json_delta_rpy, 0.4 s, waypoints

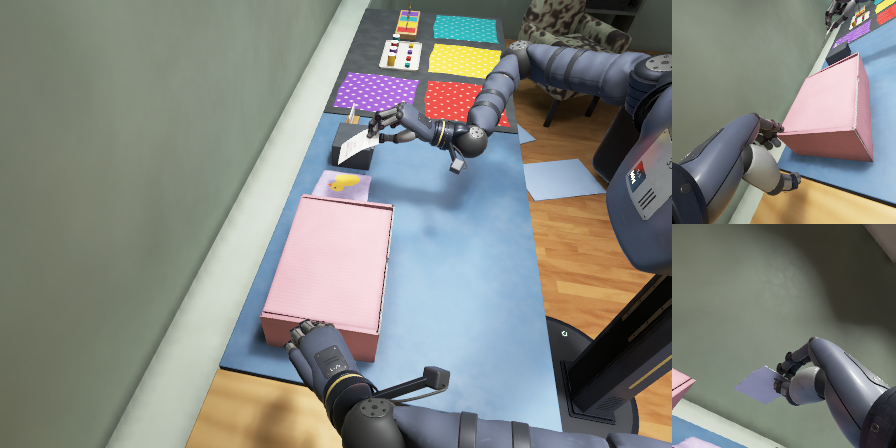R 627 -159 1019, 89 1 -46, 46 0 89, 0, tips 16 39 124, 24 50 124, 6 51 123, -10 42 56, -22 41 51. L 627 369 967, 21 -27 -94, -58 74 -34, 61, tips 15 -14 125, 21 -102 125, 4 -79 125, -12 -82 122, -27 -80 109. Base. Camera 551 648 1588, 14 -66 -73, -98 -19 -1

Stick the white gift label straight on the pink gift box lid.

{"right": {"position": {"x": 1.9, "y": 61.1, "z": 2.0}, "rotation": {"roll": -0.2, "pitch": -1.0, "yaw": 0.1}, "thumb": {"thumb_x": 0.9, "thumb_y": 10.1, "thumb_z": -3.1}, "index": {"index_x": -1.8, "index_y": -6.4, "index_z": -2.8}, "middle": {"middle_x": -0.7, "middle_y": -4.4, "middle_z": -2.1}, "ring": {"ring_x": -0.2, "ring_y": 0.3, "ring_z": 0.5}, "little": {"little_x": 0.4, "little_y": 0.0, "little_z": 0.1}}, "left": {"position": {"x": 0.6, "y": -0.4, "z": -0.2}, "rotation": {"roll": -0.3, "pitch": 0.0, "yaw": -0.3}, "grip": 0.56, "thumb": {"thumb_x": 0.0, "thumb_y": -3.9, "thumb_z": 0.0}, "index": {"index_x": 0.0, "index_y": -2.1, "index_z": -0.2}, "middle": {"middle_x": 0.2, "middle_y": 8.2, "middle_z": 0.0}, "ring": {"ring_x": 0.0, "ring_y": 8.1, "ring_z": 0.0}, "little": {"little_x": 0.1, "little_y": 6.5, "little_z": 0.0}}}
